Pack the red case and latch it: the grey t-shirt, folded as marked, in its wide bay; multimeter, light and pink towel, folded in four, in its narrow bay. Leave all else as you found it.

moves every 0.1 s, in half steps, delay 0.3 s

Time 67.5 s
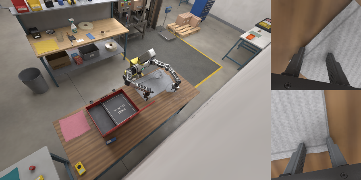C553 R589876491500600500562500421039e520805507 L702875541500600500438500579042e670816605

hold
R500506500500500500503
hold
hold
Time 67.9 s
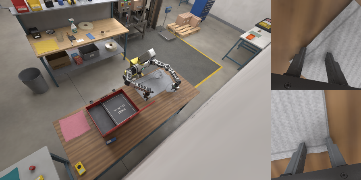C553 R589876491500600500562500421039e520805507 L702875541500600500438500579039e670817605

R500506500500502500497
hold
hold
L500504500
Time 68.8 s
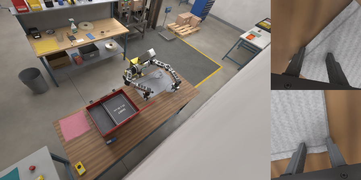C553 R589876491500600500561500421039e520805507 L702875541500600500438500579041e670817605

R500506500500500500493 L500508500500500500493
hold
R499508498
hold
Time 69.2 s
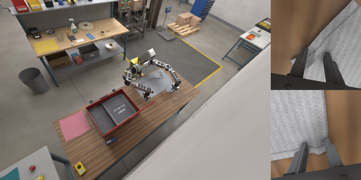C553 R589876491500600500561500421032e520805507 L702875541500600500438500579031e670817605

R499508498500500500492 L500508500503500501493
hold
hold
hold
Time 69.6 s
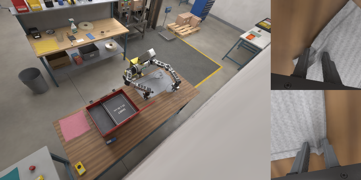C553 R589876491500600500561500421025e520805507 L702875541500600499438501579024e671816606

R500506500500500500493 L500508500500502500493
hold
R501508497
hold
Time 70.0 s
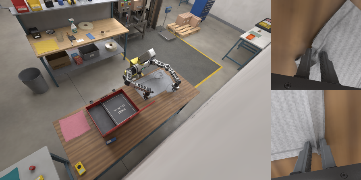C553 R589876491500600500561500421018e520805507 L702875541500600500438500579018e670817605

R500506500500500500494 L500508500503500501494
R500508500500500500494 L500508500503500501494
hold
L500510500
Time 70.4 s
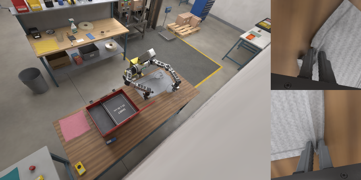C553 R589876491500600500562500421011e520805507 L702875541500600499439501579011e671816606

hold
R500508500500500500490
L500508500
hold
hold
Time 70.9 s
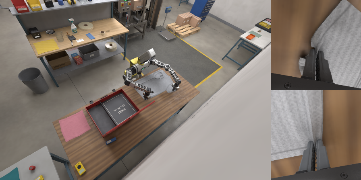C553 R589876491501600500562499421005e520805507 L702875541500600500439500579004e670817605

hold
hold
hold
L500510500
hold
hold
L500508500
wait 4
L500510500
hold
L500508500
hold
hold
L500510500
hold
L500508500
hold
hold
hold
L500510500
hold
hold
L500508500
hold
hold
hold
L500510500
hold
L500508500
hold
hold
L500510500
hold
L500508500
hold
hold
L500510500
hold
hold
hold
R498502501503500501500 L498488505
R497494503 L495468509
R495488504501500502500 L492454512500498500500
R496486506 L487452516
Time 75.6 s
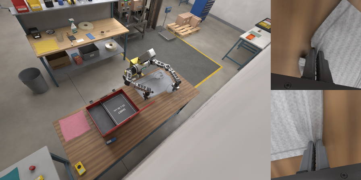C553 R589876491501600500562499421004e520805507 L702875541500600500439500579004e670817605

R494486507 L489452520
R494484507 L485452521500500500500
R492484507 L480450525
R493484509497500499500 L478450531497500499500
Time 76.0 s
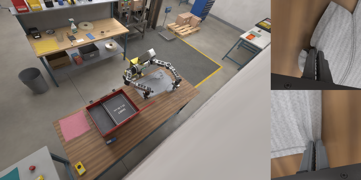C553 R588874492500600501562501421004e519804507 L700867543500600500438500579004e672811609

R491484510497500497500 L476448536497500497500
R489484511497500497500 L471448540497500497500
R488486513497500497500 L469454541497500497500
R488488513495500498500 L469462541497500497500
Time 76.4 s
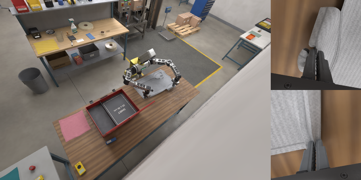C553 R587870494500600500562499421004e517803508 L696855550501600499438502579004e674804618

R490490513495500498500 L469470541497500499500e502476553
R490492513497500497500 L471476540497500499500
R489492511496500495500 L472480537497500497500
R490494513496500495500 L472482537495500498500
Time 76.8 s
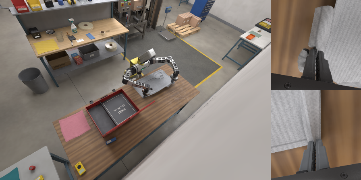C553 R584867496503600497562496421004e512802509 L690846558504600496438505579004e676797631

R490496513495500498500 L472484537495500498500
R490494513495500498500 L472486537497500497500
R488496513496500495500 L470490538497500497500
R490498513496500495500 L471494535497500497500
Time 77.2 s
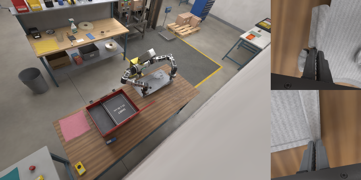C553 R582865499506600493561491422004e508802510 L682840567506600492439510578004e676794642

R494498507 L483498522
hold
R500502500 L500500500
hold
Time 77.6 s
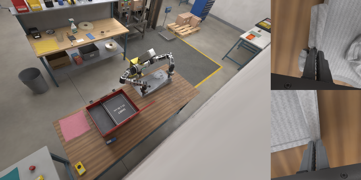C553 R580864502508599490561487422004e503802511 L676838575509599489439514578004e677794652

hold
hold
hold
hold
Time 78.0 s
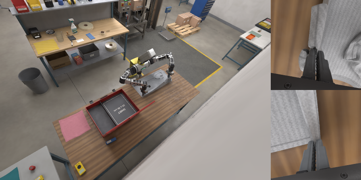C553 R579864502508599490561487422004e503802511 L676838575509599490439513578004e677794652

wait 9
R499500498 L502500499 B499500500
R501500497 L503500497 B498500500
R504500494 L505500496 B497500500
R508500493 L506500493 B495500500
R507500491 L507500491 B494500500
R508498488e512488502 L508498488 B493500500
R512500487e513490501 L512500487 B492500500
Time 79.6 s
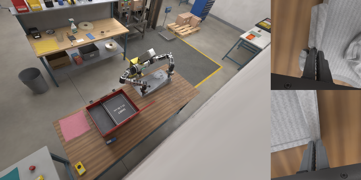C553 R579864502508599490561487422004e503802512 L676838575508599490439513578004e676794652

R514500486 L514500486e497494488 B490500500
R512500482 L515500483e497492486 B489500500
R514498481 L514500481 B488500500
R518500480 L516500481 B487500500
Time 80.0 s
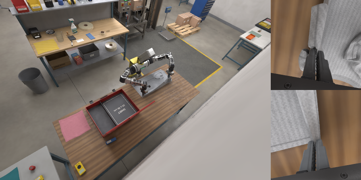C553 R580864502508599490561487422004e504801514 L676839575508599490439513578004e674794652

R519500477 L517500478 B486500500
R519500477 L519500477 B485500500
R519500477 L520500475 B485500500
R518500475 L521500477 B484500500
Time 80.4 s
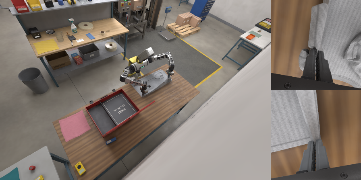C553 R580864502508599490561487422004e504800517 L676839575508599490439513578004e670793653

R520500475 L520500475 B484500500
R520500475 L520500475 B484500500
R522500474 L522500474 B484500500
R522500474 L523500476 B483500500
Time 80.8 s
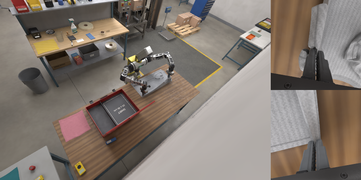C553 R579864502508599490561487422004e505801521 L676839575508599490439513578004e666794652

R521500477 L521498477 B484500500
R520498475497500499500 L518498475 B484500501
R520500475 L520502475 B485500501
R519500477 L519500477 B485500500
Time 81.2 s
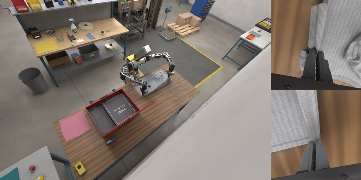C553 R580864502508599490561488422004e506801526 L676839575508599490439513578004e660794651

R517500478 L517500478 B486500500
R516500481 L516500481 B487500500
R516500481 L516500481 B488500500
R515500483 L515500483 B489500500
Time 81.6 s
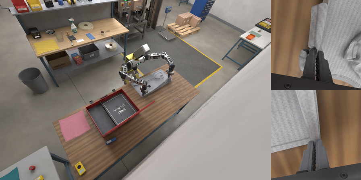C553 R580864502508599490561487422004e507802531 L676838576508599490439513578004e655796650

R513500484 L513500484 B490500500
R511500485 L512500487 B491500500
R508500488 L510500487 B492500500
R507500491 L509500490 B493500500
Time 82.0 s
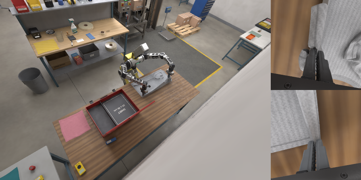C553 R580864502508599490561487422004e508803535 L676839576508599490439513578004e650797649

R506500493 L506500493 B495500500
R505500496 L505500496 B497500500
R503500497
hold
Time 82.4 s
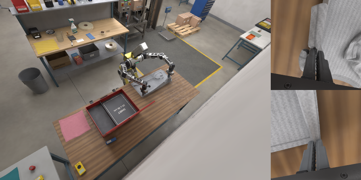C553 R579864502508599490561487422004e509804537 L676838576508599490439513578004e646798647

hold
hold
hold
R495500504494500496500 L489502515497500497500
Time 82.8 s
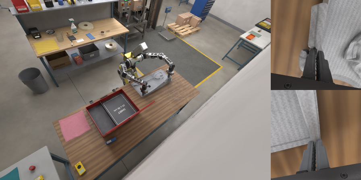C553 R580864502508599490561487422004e509805538 L676839576508599490439513578004e645798647

R493500509491500493500 L476504531493500494500
R492498512490500491500 L471504540491500493500
R491500510490500491500 L472508537489500494500
R490502508488500492500 L471512535491500493500
R491500510488500492500 L471514535491500493500
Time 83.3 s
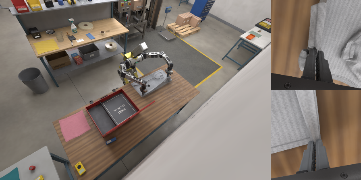C553 R579864503511598486561482423004e506804538 L674839579511599487439517578004e648797654

R491500510488502492500 L472516533491500495500
R491502510488502492500 L474516532491500495500
R493504509488500492500 L474518532491500493500
R493504509487500490500 L475524534490500491500
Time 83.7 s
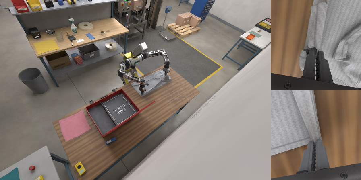C553 R577864506518595477559470425004e499803538 L667842588517596479441527576004e652796670

R491506510487500488500 L475530534488500492500e504512552
R491508510487500488500 L472534533488500492500
R491510510487500490500 L474536532488500492500
R491510510487500490500 L478538531490500491500
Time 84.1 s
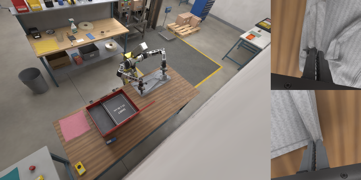C553 R575865508524592469557461427004e492803538 L662846594522594473442535574004e653799681

R493510509488500492500e476518499 L479538528491500493500
R492510507490500491500e478522498 L479538523491500495500
R494510507491500493500e480516499 L482534520493500494500
R494506507491500493500 L484532519493500494500
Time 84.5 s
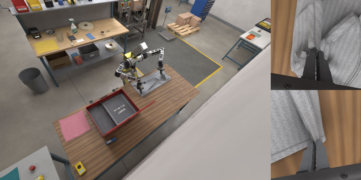C553 R573867510532585459552448433004e486804539 L655855602529588463445547569004e654803692

R494508507491500493500 L485530517494500496500
R496508506491500495500 L487530516494500496500
R496508506494500496500 L490530513494500496500
R498506505494500496500 L493526509496500495500
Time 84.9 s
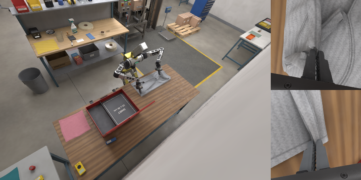C553 R572869512536581454550441436004e482808539 L652861606533585459447553567004e654808698

R499504503 L496516506
R498502501499500498500 L497506503
hold
hold
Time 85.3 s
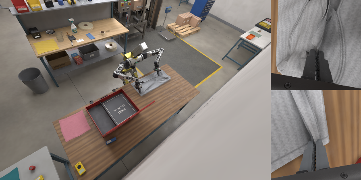C553 R571870513539577449547436440004e480810539 L649868609536582455449557565004e655812700

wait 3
R500500500500500500518 L500500500498500501518
hold
L500500500
hold
